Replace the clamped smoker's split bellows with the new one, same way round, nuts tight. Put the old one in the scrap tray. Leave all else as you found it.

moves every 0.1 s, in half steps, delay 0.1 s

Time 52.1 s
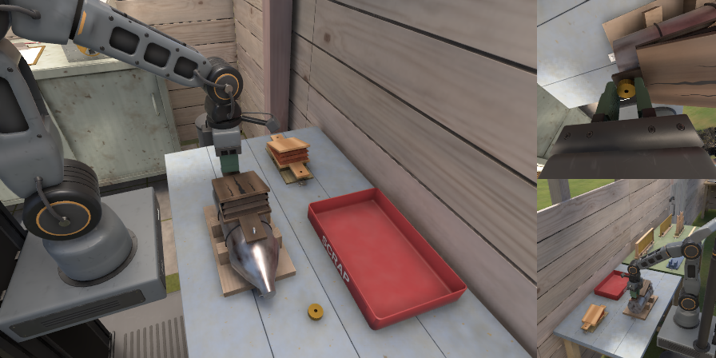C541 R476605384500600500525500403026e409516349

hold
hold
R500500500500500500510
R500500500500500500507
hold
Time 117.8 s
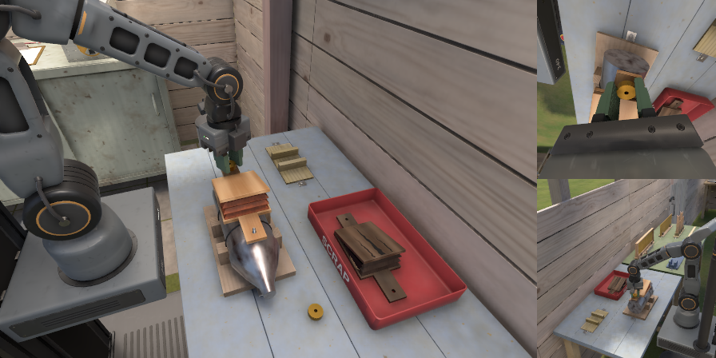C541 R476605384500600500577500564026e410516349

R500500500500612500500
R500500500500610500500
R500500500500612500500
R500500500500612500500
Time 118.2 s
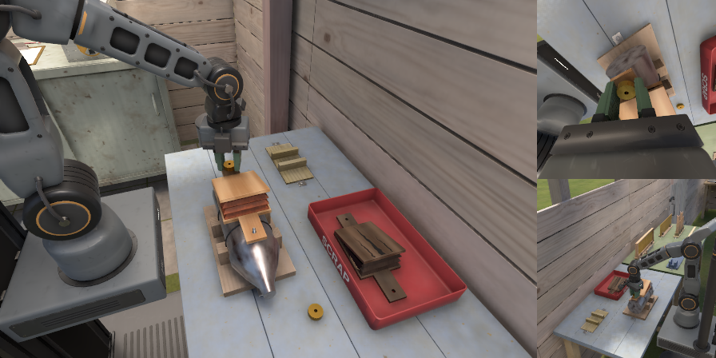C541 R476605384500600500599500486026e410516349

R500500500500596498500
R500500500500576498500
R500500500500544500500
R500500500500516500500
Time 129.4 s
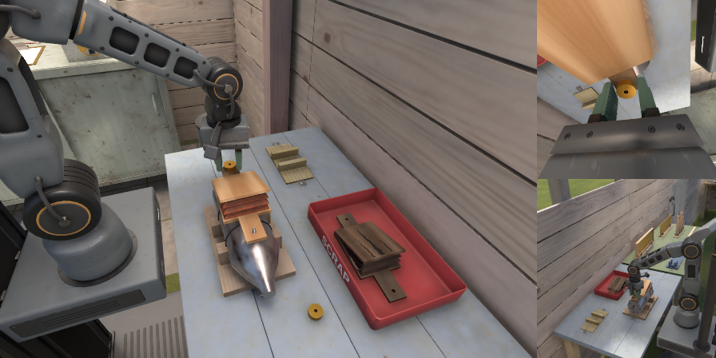C541 R476605384500600500404500472033e409516349

R500498500500388500500
R500500500500388500500
R500500500500386500500
R500500500500388500500
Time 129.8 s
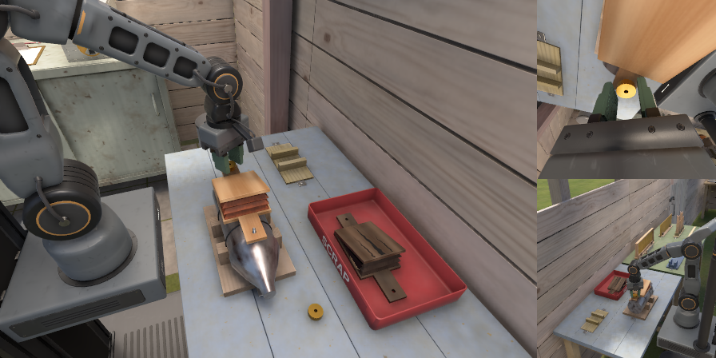C541 R476605384500600500457500410033e409516349

R500500500500390500500
R500500500500404500500
R500500500500424500500
R500500500500454500500
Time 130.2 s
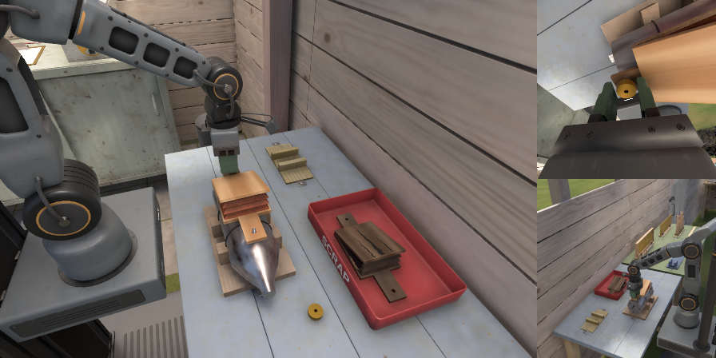C541 R476605384500600500520500402033e409516349

hold
hold
R500500500500500500467
hold
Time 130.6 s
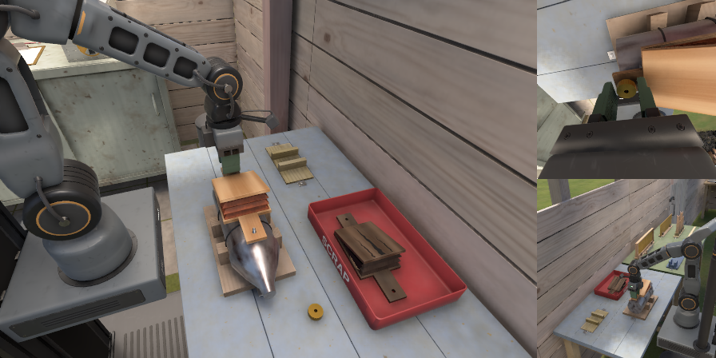C541 R476605384500600500533500405033e409516349

hold
hold
hold
hold
R500500500500532500500
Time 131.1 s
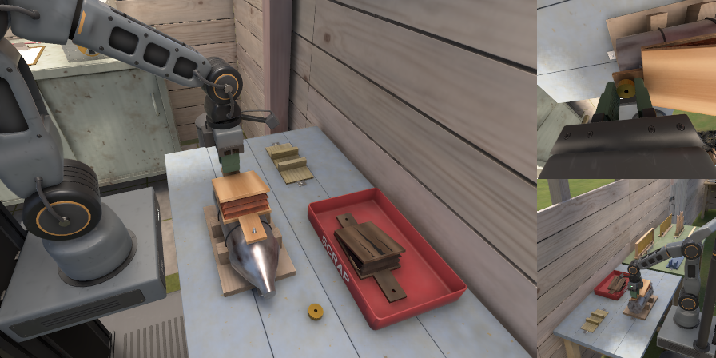C541 R476605384500600500533500406026e409516349

R500500500500564500500
R500500500500590500500
R500500500500604500500
R500500500500610500500
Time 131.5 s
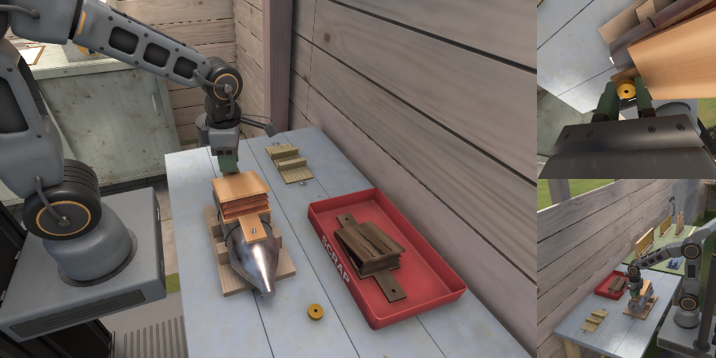C541 R476605384500600500492500400026e409516349

R500500498500612500500
R500500498500612500500
R500500498500612500500
R500500498500612500500
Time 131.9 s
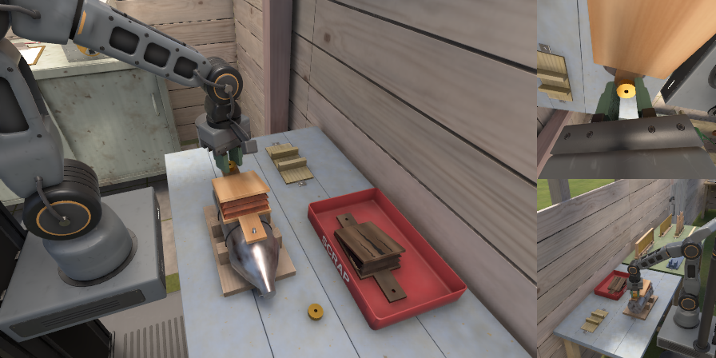C541 R476605384500600500422500438026e409516349

R500500498500612500500
R500500498500614500500
R500500498500612500500
R498500498500612500500
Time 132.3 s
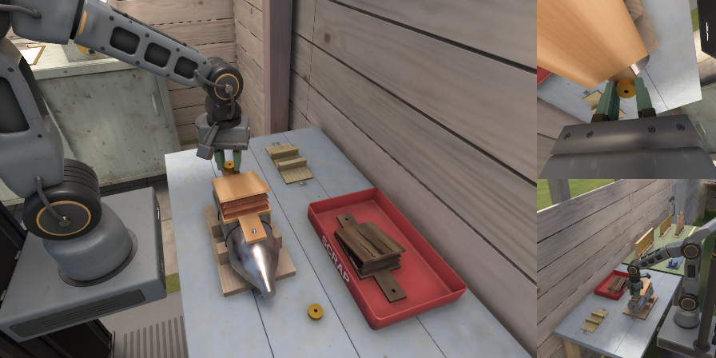C541 R476605384500600500401500517026e410516349

R498500498500612500500
R498500498500612500500
R498500498500610500500
R498500498500612500500
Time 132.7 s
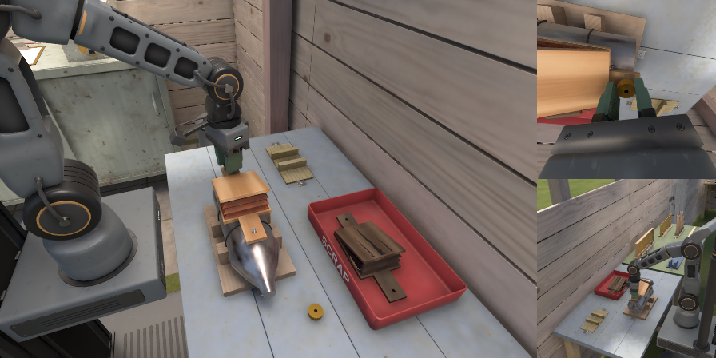C541 R476605384500600500446500584026e409516349

R498500498500612500500
R498500500500614500500
R498500500500610500500
R498500500500612500500
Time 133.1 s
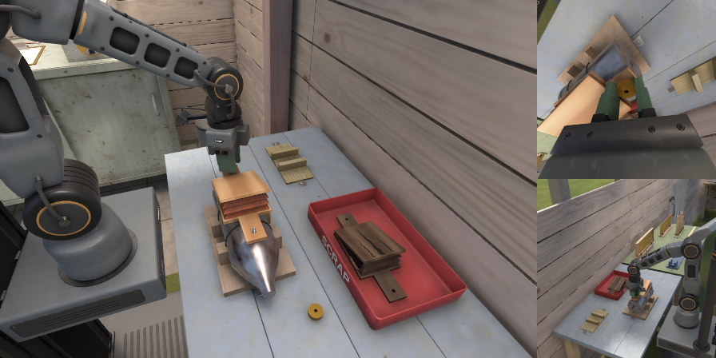C541 R476605384500600500526500597026e409516349

R498500500500612500500
R498500500500612500500
R498500500500612500500
R498500500500612500500
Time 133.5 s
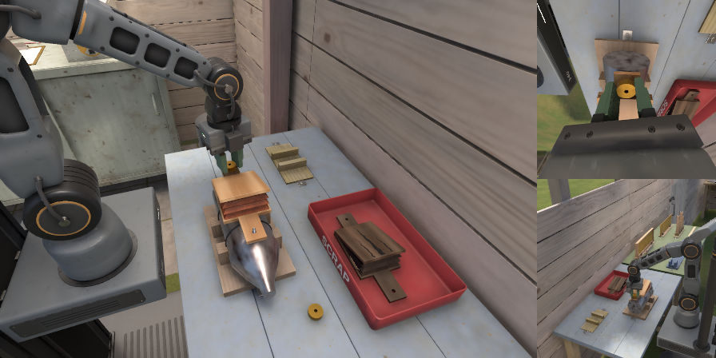C541 R476605384500600500593500536026e409516349

R500500500502612500500
R500500500502612500500
R500500500500610500500
R500500500500596500500
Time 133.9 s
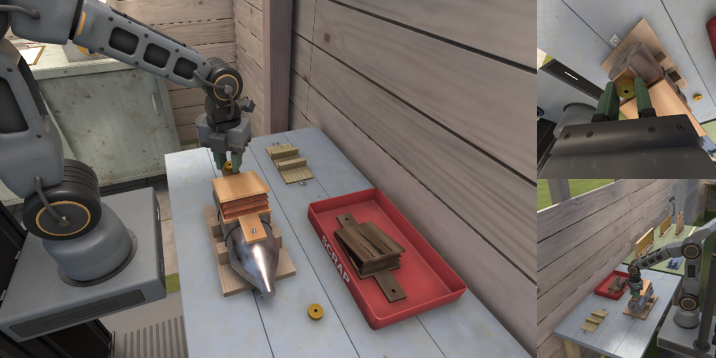C541 R476605384500600500589500455026e409516349

R500500500500576500510
R500500500500544500506
R500500500500516500500
hold
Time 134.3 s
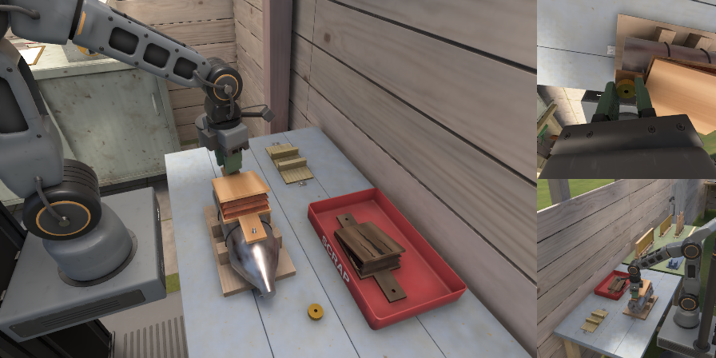C541 R476605384500600500560500420028e409516349

hold
hold
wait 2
R500500500500470500500
R500500500500436500500
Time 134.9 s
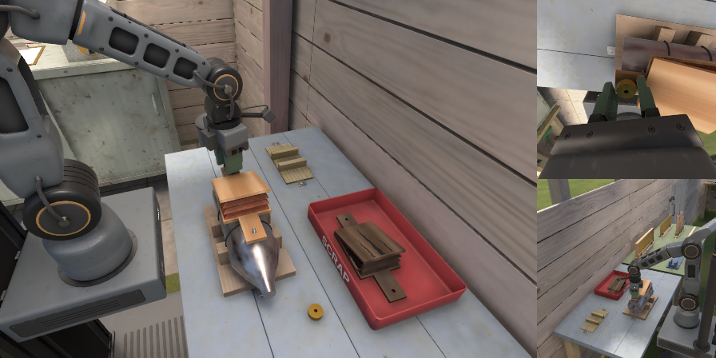C541 R476605384500600500560500420032e409516349

R500500500500410500500
R500500500500396500500
R500500500500388500500
R500500500500386500500
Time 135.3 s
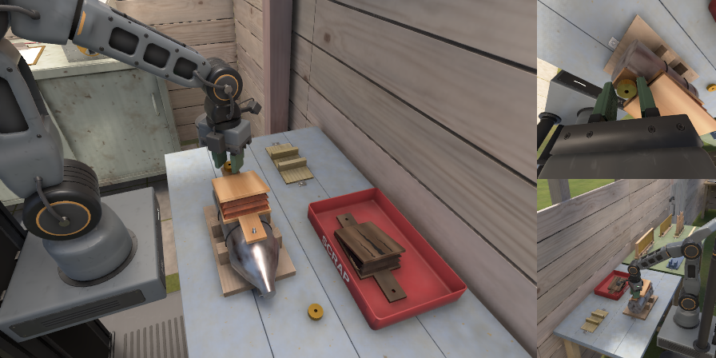C541 R476605384500600500598500478032e409516349

R500500500500388500500
R500498500500390500500
R500498500500386500500
R500500500500388500500
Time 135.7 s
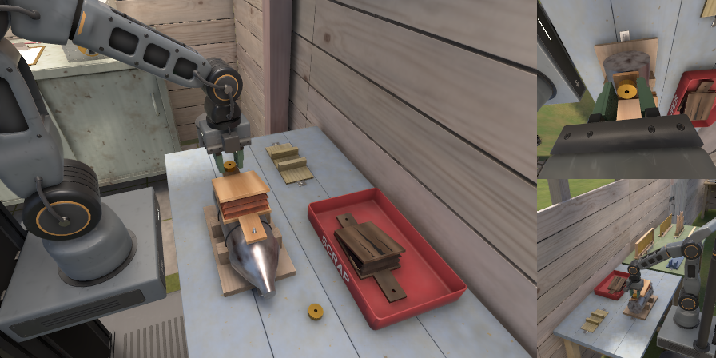C541 R476605384500600500582500557032e409516349

R500500500500388500500
R500500500500388500500
R500500500500388500500
R502500500500390500500
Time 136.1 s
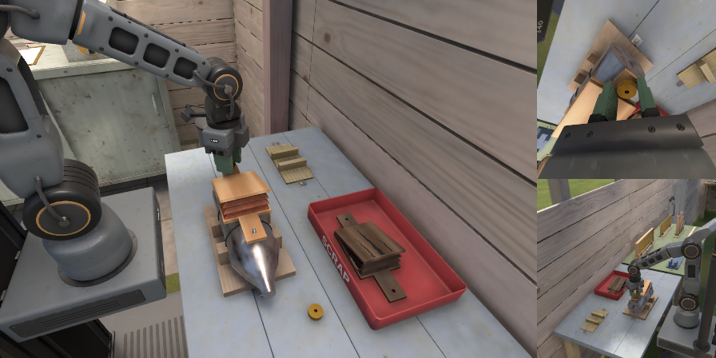C541 R476605384500600500522500598032e409516349

R502500500500388500500
R500500500498388500500
R498500500498388498500
R500500500500386500500
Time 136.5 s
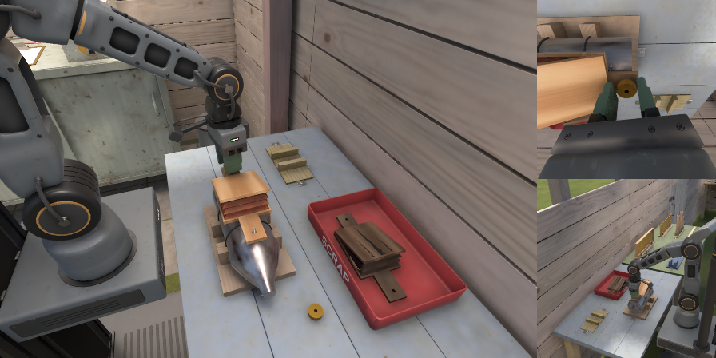C541 R476605384500600500444500583032e410516349

R500498498500388500500
R500500500500388500500
R500500500500388500500
R500500500500388500500
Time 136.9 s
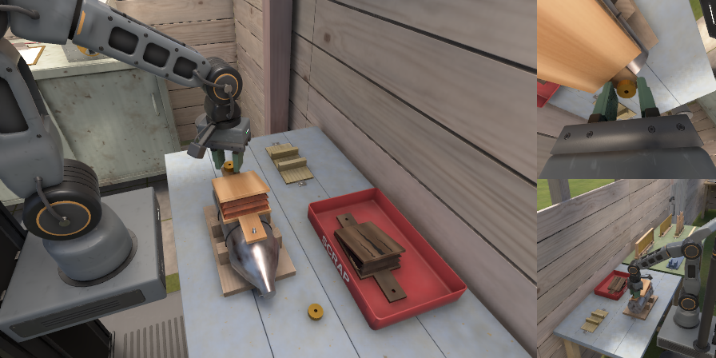C541 R476605384500600500401500513032e409516349

R500498500500388500500
R500498500500388500500
R502500500500388500500
R500500500500388500500
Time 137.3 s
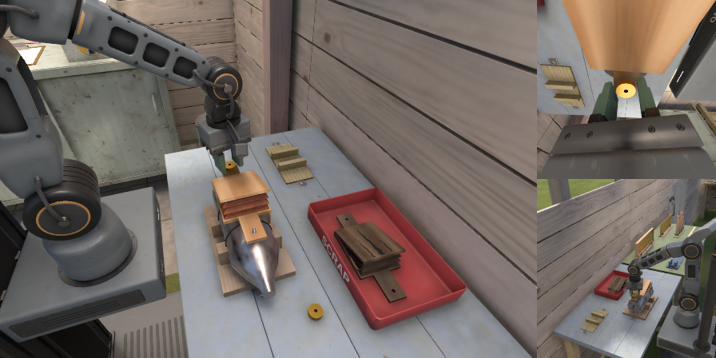C541 R476604384500600500424500435032e409516349

R500500500500386500500
R500500500500388500500
R500500500500402498500
R500500500500422498500
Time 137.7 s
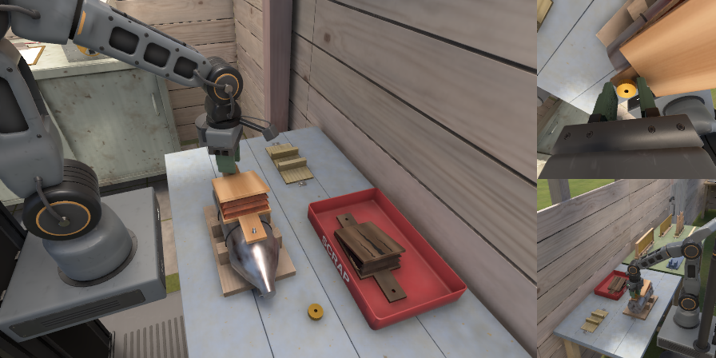C541 R476604384500600500496500400032e409516349

R500500500500456500500
hold
hold
R500500500500500500468
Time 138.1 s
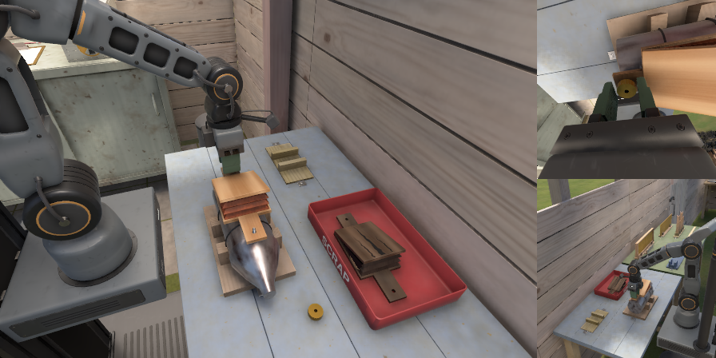C541 R476605384500600500533500406032e409516349

R500500500
hold
hold
hold
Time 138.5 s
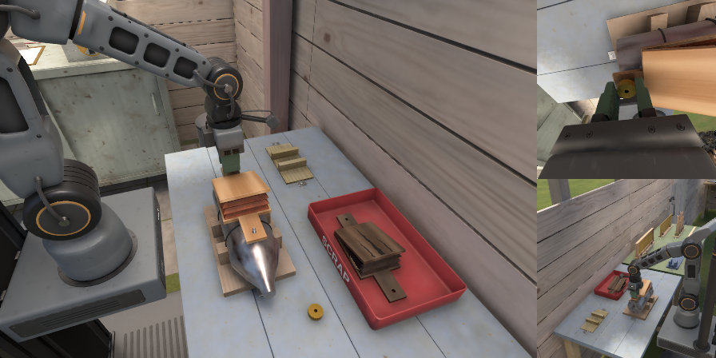C541 R476605384500600500533500406027e409516349

hold
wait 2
R500500500500532500500
R500500500500564500500
R500500500500588500500
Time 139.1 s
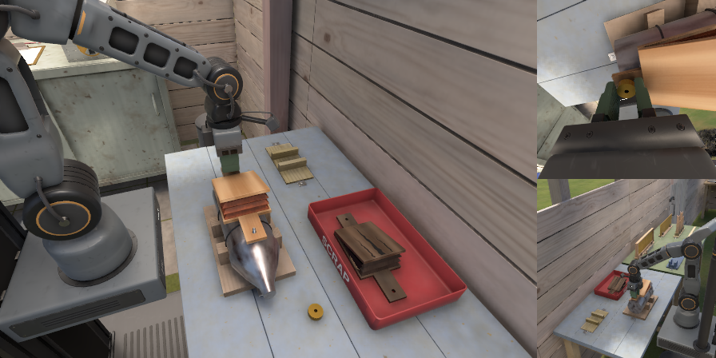C541 R476605384500600500517500401026e409516349

R500500500500602500500
R500500500500612500500
R500500500500614500500
R500500500500612500500
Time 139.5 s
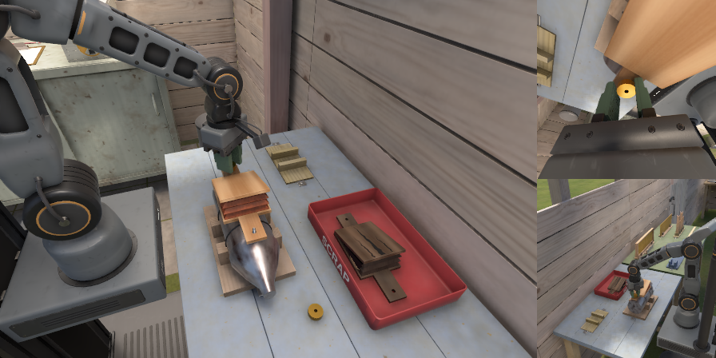C541 R476605384500600500445500417026e409516349

R500500500500612500500
R500500500500614500500
R500500500500614500500
R500500500500612500500
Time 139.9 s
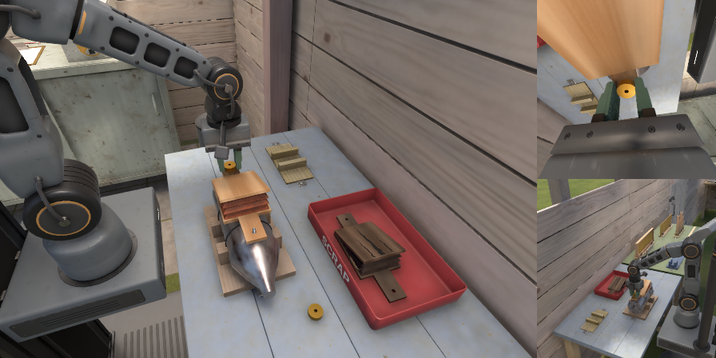C541 R476605384500600500401500485026e409516349

R500500500500612500500
R500500500502612500500
R500500500502614500500
R500500500500612500500
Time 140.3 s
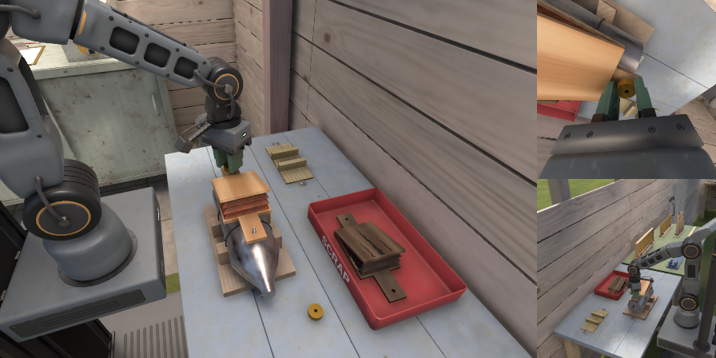C541 R476605384500600500423500563026e409516349

R500500500500612500500
R500500500500612500500
R500500500500612500500
R500500500500612500500
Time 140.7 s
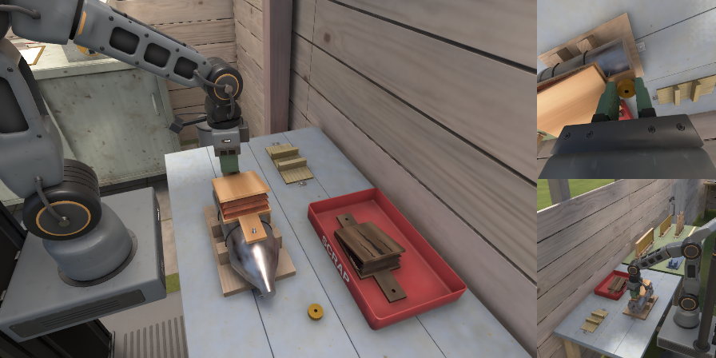C541 R476605384500600500505500600026e409516349

R500500500500612500500
R500500500500612500500
R500500500500612500500
R500500500500612500500
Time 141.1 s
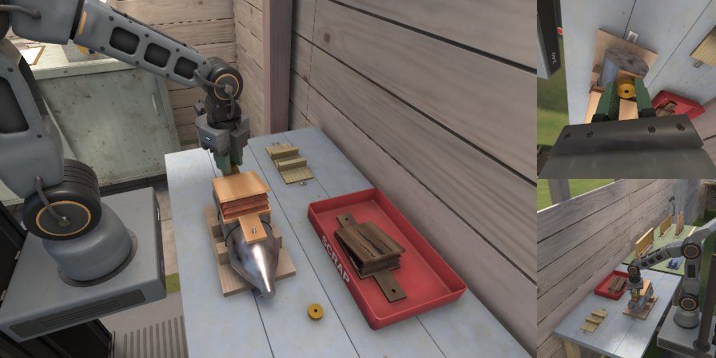C541 R476605384500600500570500571026e410516349

R500500500500614500500
R500500500500612500500
R500500500500614500500
R500500500500614500500
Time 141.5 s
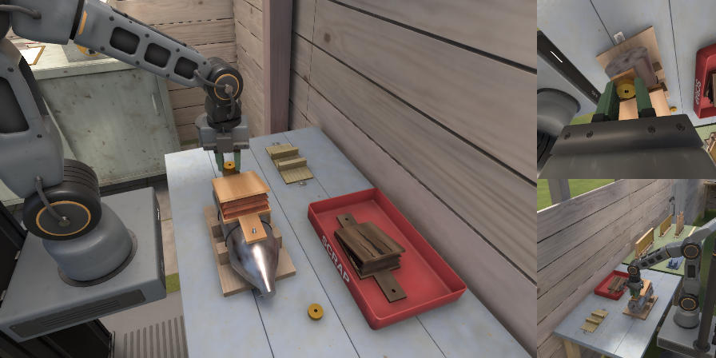C541 R476605384500600500600500495026e410516349

R500500500500608498500
R500500500500594498500
R500500500500576500510
R500500500500544500507
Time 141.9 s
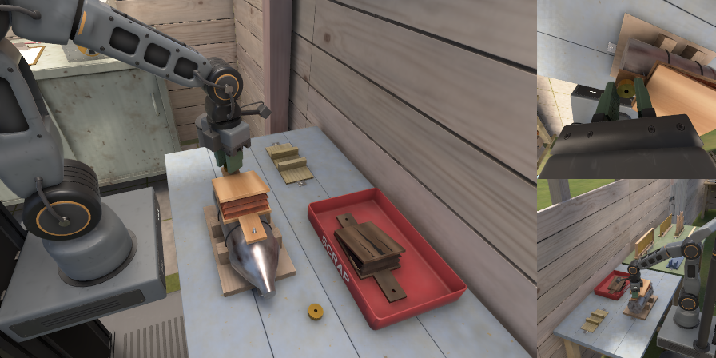C541 R476605384500600500570500429026e409516349

hold
R500500500500502500500
hold
hold
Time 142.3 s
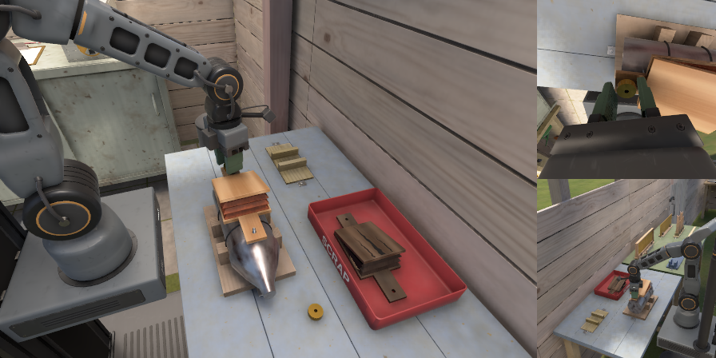C541 R476605384500600500560500420033e410516349

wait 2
R500500500500470500500
R500500500500438500500
R500500500500412500500
R500500500500396500500
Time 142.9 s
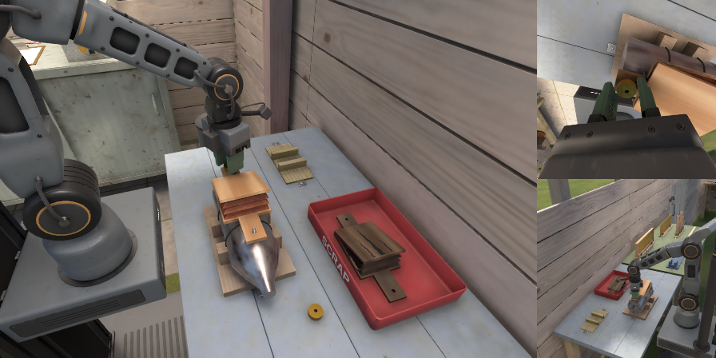C541 R476605384500600500576500435033e410516349

R500500500500390500500
R500500500500390500500
R500500498500388500500
R500498498500388500500
